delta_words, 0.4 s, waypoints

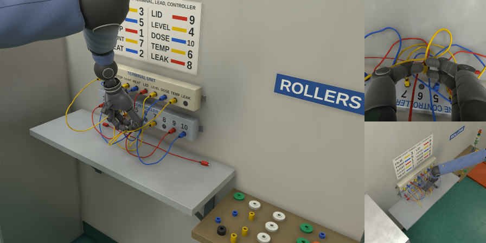R -171 609 1188, 24 94 23, -83 8 55, 4, tips 0 -15 159, 15 9 161, -15 13 161. Base. Camera 697, 2 43 90, 100 -5 0

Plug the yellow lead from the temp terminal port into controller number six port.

R right 23 up 1 away 32 tipaway 0 close 4t500511494i500490495m500491495 B500500500
